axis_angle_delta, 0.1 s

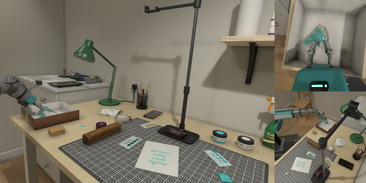R 799 -95 68, 56 -43 -71, -61 -79 0, 22. Camera -86 -504 358, 97 -11 -20, -10 -99 6

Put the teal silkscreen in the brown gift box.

position: 0.0 0.0 0.0; rotation: -0.46 -0.85 0.25 0.1; gripper: 2.5
